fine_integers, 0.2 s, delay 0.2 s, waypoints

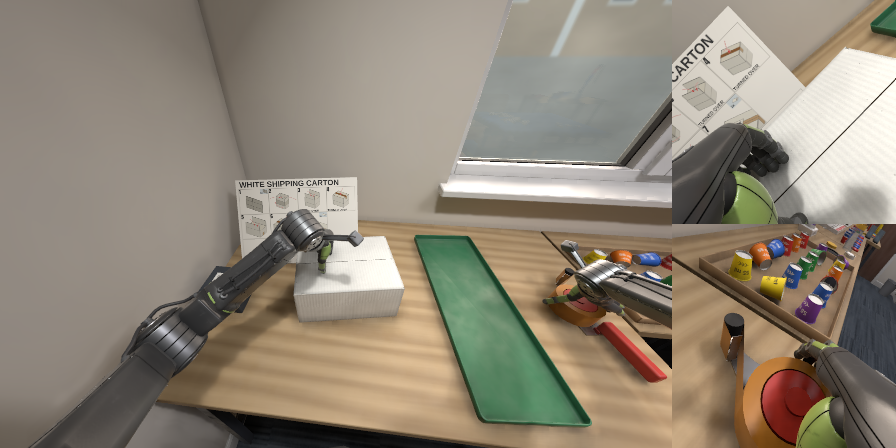R 427 -725 33, 23 -1 -97, -6 -100 0, 96, tips 15 -33 110, 21 126 111, 4 126 112, -12 127 108, -30 122 86. L 543 -15 148, 0 -1 -100, -97 23 0, 54, tips 15 -15 124, 21 -85 125, 4 -83 125, -12 -86 122, -28 -88 109. Base. Head -5 38. Camera 107 -11 617, 79 -6 -61, -8 -100 0
42687,-72478,3304,31113,-1001,3646,9600,1480,-3320,10987,2105,12551,11089,403,12610,11220,-1241,12696,10775,-2988,12247,8624,54283,-1530,14846,19394,-24623,132,5359,1462,-1539,12379,2053,-8508,12519,401,-8289,12468,-1238,-8552,12175,-2755,-8773,10928,0,0,0,-817,6595

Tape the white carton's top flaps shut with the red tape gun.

42749,-72468,3306,31115,-997,3640,9600,1480,-2020,11787,2111,11785,11617,408,10465,12515,-1239,10643,12170,-2822,10578,10158,54151,-1331,13734,19388,-24576,-41,5957,1536,-981,12440,2051,-8432,12526,380,-8490,12551,-1234,-8572,12176,-2754,-8768,10929,35,37,2,-979,6595
